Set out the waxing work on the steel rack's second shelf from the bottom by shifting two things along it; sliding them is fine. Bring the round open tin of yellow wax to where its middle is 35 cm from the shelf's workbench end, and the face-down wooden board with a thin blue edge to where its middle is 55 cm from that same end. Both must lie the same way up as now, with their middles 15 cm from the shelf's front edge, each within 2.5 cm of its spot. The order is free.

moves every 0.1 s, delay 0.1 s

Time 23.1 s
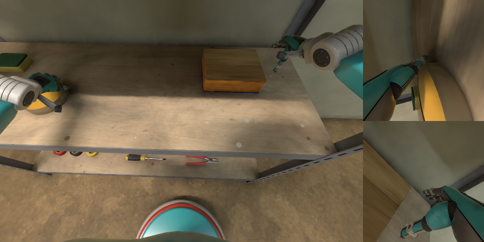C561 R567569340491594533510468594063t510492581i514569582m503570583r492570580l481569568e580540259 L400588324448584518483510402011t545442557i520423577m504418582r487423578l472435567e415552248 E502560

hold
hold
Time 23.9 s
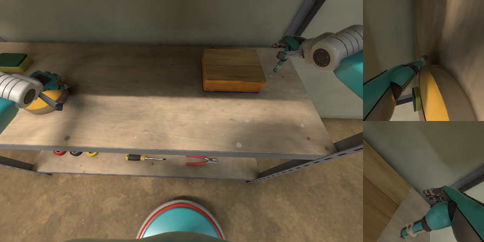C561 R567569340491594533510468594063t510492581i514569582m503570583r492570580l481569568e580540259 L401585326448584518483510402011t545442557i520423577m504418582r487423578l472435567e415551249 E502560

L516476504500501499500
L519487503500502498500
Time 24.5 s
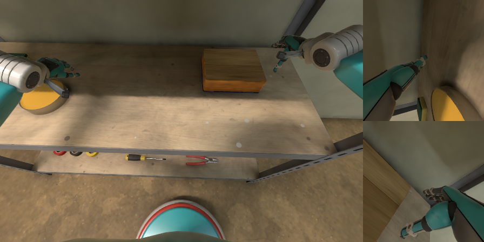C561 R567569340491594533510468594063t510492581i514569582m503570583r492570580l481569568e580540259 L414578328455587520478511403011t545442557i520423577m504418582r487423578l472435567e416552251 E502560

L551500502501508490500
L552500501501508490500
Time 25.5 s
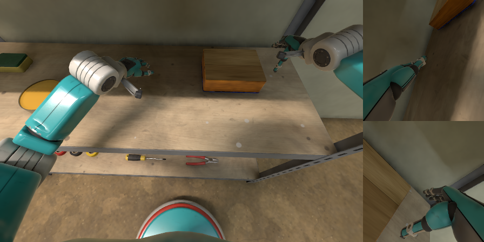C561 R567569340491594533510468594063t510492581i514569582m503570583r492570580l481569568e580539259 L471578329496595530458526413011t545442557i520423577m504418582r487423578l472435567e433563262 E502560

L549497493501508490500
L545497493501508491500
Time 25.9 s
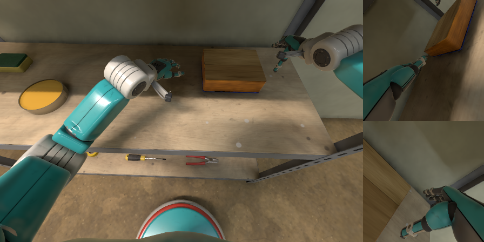C561 R567569340491594533510468594063t510492581i514569582m503570583r492570580l481569568e579539259 L493577326513594532452534419011t545442557i520423577m504418582r487423578l472435567e443567265 E502560

L515498496501503496500
L506499498
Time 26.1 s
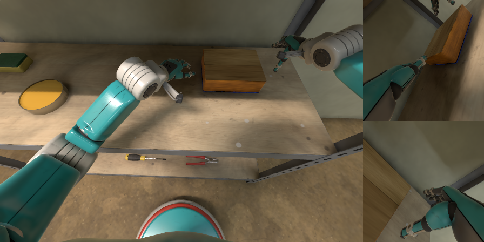C561 R567569340491594533510468594063t510492581i514569582m503570583r492570580l481569568e579539259 L500576325519593532451537421011t545442557i520423577m504418582r487423578l472435567e447568265 E502560

hold
L499499499
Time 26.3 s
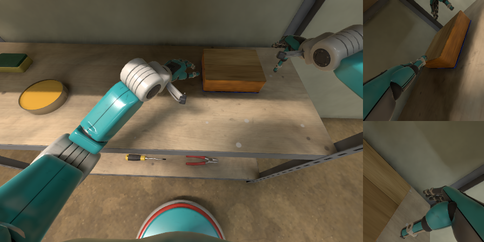C561 R567569340491594533510468594063t510492581i514569582m503570583r492570580l481569568e579539259 L501576325520593532451538422011t545442557i520423577m504418582r487423578l472435567e447568265 E502560

hold
R498503499
R498510499
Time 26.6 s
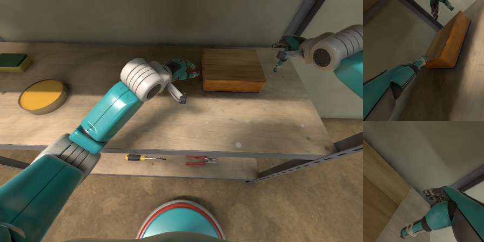C561 R567569340491594533510468594063t510492581i514569582m503570583r492570580l481569568e579539259 L501576325520593532451538422011t545442557i520423577m504418582r487423578l472435567e447568265 E502560

R498519499 L501504499
R498526499 L505512499
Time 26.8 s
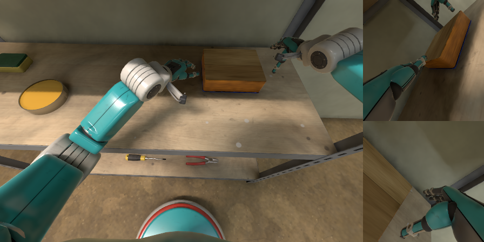C561 R567571341491594533510468594063t510492581i514569582m503570583r492570580l481569568e579540259 L501576325520593532451538422011t545442557i520423577m504418582r487423578l472435567e447568265 E502560

R495527499 L511518499
R491522499 L515519499500499500500
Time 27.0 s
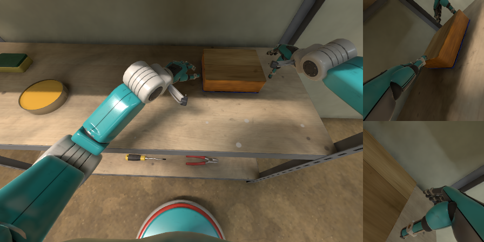C561 R567578341491594533510468594063t510492581i514569582m503570583r492570580l481569568e577544259 L502580325520593532451538422011t545442557i520423577m504418582r487423578l472435567e450570264 E502560

R487514499 L516515499
R486506499 L516507499
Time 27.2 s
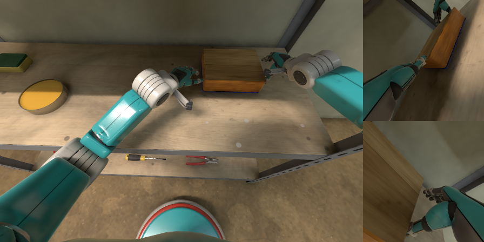C561 R565583341491594533510468594063t510492581i514569582m503570583r492570580l481569568e576546260 L506584325520593532451538421011t545442557i520423577m504418582r487423578l472435567e453571264 E502560

R485501498 L508501498
R481499496 L495500496i502498499
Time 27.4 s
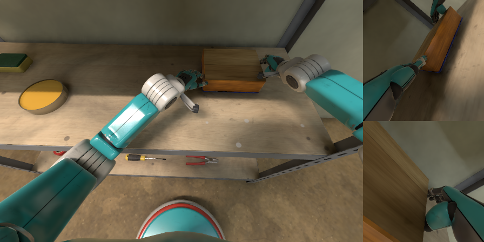C561 R562584341491594533510468594063t506493581i512570582m503570583r492570580l481569568e575547260 L509585325519593532452538421010t545442557i515426578m504418582r487423578l472435567e454571264 E502560

R474499494t505499500 L483500493499501500500i508495498
R467499492501500501500t507499500 L473499491i510494498
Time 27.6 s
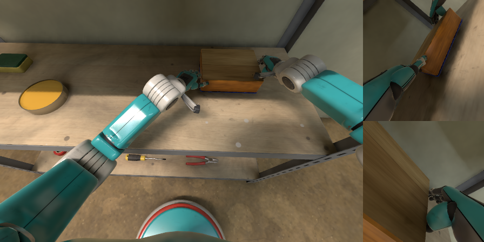C561 R559584340491594533510468594063t505493581i511570582m503570583r492570580l481569568e575548260 L506585324519593532452538421009t545442557i511427578m504418582r487423578l472435567e451572263 E502560

R460499490 L466499490i512494498
R456499489500499500500t508498500 L462499489499502501500i513493497
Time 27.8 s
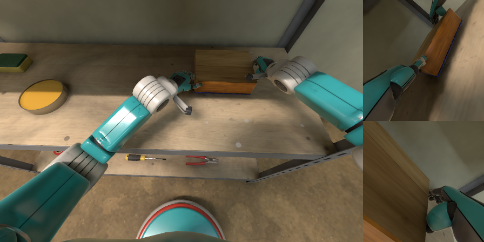C561 R554584339490594533510468594063t506494581i511570582m503570583r492570580l481569568e575549260 L502585323519593532452537421009t545442557i511427578m504418582r487423578l472435567e448572262 E502560

R454499488500499500500i504499501e486508508 L460499487498502501500i514493497
R453500488500499501500t509497500e484508510 L459500487i515492496
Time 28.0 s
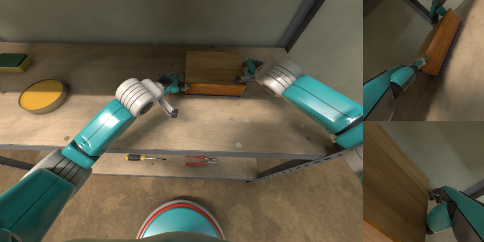C561 R544584336489594533510468594063t506493581i511570582m503570583r492570580l481569568e572552261 L491585321519593531452537421009t545442557i512427579m504418582r487423578l472435567e437570257 E502560

R452499487t510498500e481510511 L459499487499501501500i516492495
R452499487500500501500t511498500i505499501e478511511 L459499487i516491494
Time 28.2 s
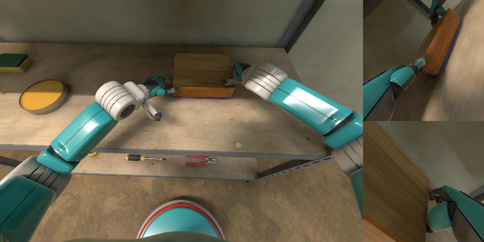C561 R537584335488594533510468594063t506493581i512570582m503570583r492570580l481569568e571553262 L484585319519593530452536420009t545442557i513427579m504418582r487423578l472435567e433569255 E502560

R452499488500500501500t512498500e475510512 L460499487499502501500i517491494
R452499487i505498501 L460499487i517490493
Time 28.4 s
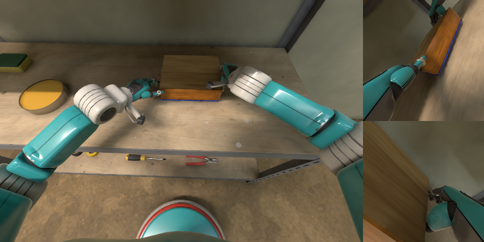C561 R528584332487594533510468594063t506492581i512570582m503570583r492570580l481569568e567555264 L475585316518594530452535420009t545442557i514428579m504418582r487423578l472435567e426566250 E502560

R452499487500499501500t513499500i505498501 L460499488498502501500i518489493
R453499487t514499500 L461498488498502502500i519489492
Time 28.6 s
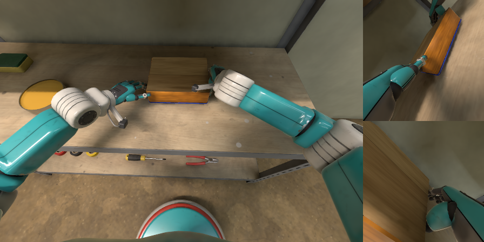C561 R517584330486593533510468594063t506492581i513570582m503570583r492570580l481569568e560558267 L463585313518594529451535420009t545442557i514428579m504418582r487423578l472435567e416557244 E502560

R453499487t514499500 L461499487i520488491
R452499487500500501500t515499500 L461499486499502501500i521488490
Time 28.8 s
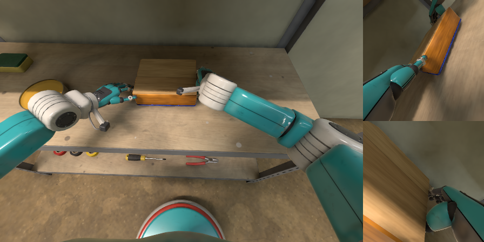C561 R508584327486593533510468594063t507492581i513570582m503570583r492570580l481569568e554560268 L454585311517594528451533419009t545442557i515427579m504418582r487423578l472435567e412550240 E502560

R453499487i506498501e464502508 L462499487499502501500i522488490
R456499487500499501500t516499500i505497501 L465498488499502501500i523488489
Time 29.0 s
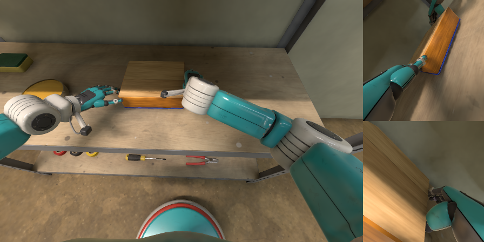C561 R499584325485593533510468594063t506492581i513570582m503570583r492570580l481569568e547561270 L445585309518595527451532419010t545442557i514427579m504418582r487423578l472435567e409541238 E502560

R459499488 L467498489499502501500i524488488
R461499489t516499499 L470498489i525488488
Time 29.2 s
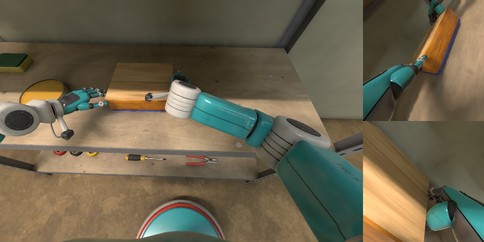C561 R490584323484593533510468594063t507493581i513570582m503570583r492570580l481569568e541561271 L437585307517595526451531419010t545442557i514426579m504418582r487423578l472435567e408536236 E502560

R463499489499499501500t517499499 L471498489499503501500i525487488
R465499489i506497501e470495502 L473497488i526487488
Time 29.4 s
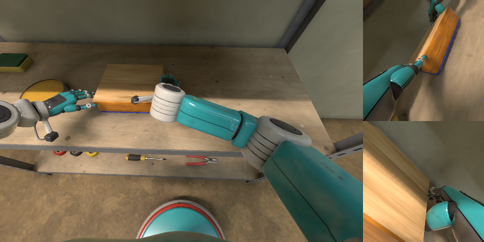C561 R483584321484593533510469594063t507493581i513570582m503570583r492570580l481569568e535561271 L430585306517595526451531418011t545442557i513425578m504418582r487423578l472435567e408532236 E502560

R468499490500499501500t517498499e473490503 L476496488
R471498491i507495502e474488503 L479496489i526489487
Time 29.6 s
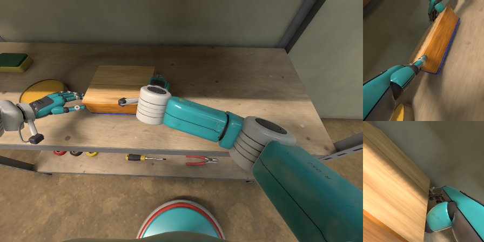C561 R477584320483593532510469595063t507494581i512571581m503570583r492570580l481569568e530559271 L424585304516595525450530418011t545442557i513423578m504418582r487423578l472435567e408529236 E502560

R475498492t516497499i507495502e477488502 L484497491500502500500i526490487
R479499493i507495502e480489501 L489497493i526490486
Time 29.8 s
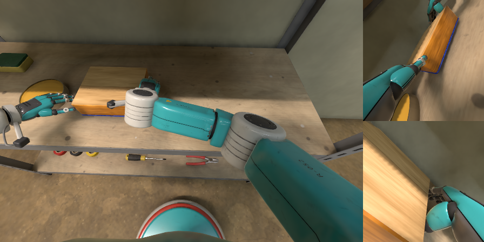C561 R472584318483593532510469595063t508493581i513571581m503570583r492570580l481569568e526557272 L418585302515596525449529419012t545442557i513422578m504418582r487423578l472435567e408530234 E502560

R486499495i507494502e486493500 L496498495
Re492496500 L502498497
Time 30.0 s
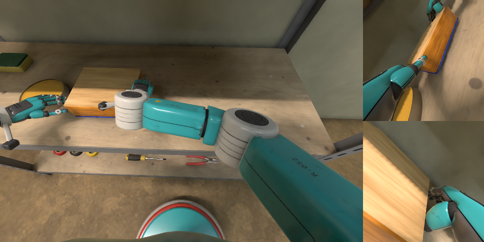C561 R469584318483593532510469595063t508493581i514571582m503570583r492570580l481569568e524556272 L415585301515596525450529419012t545442557i511422578m504418582r487423578l472435567e407530234 E502560

R496498497t515498499 Li527492487
Ri506494502 Li527493488
